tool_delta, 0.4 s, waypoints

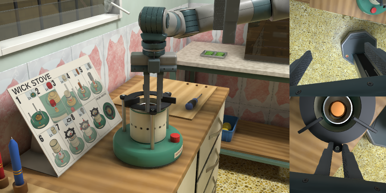R 25 404 900, 0 100 0, 100 0 1, 22. L 170 137 710, 0 100 0, 6 0 100, 128. Base. Camera 1455, 0 38 92, 100 0 0

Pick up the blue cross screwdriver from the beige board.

R531513444495507478536 L500500500 B500500500
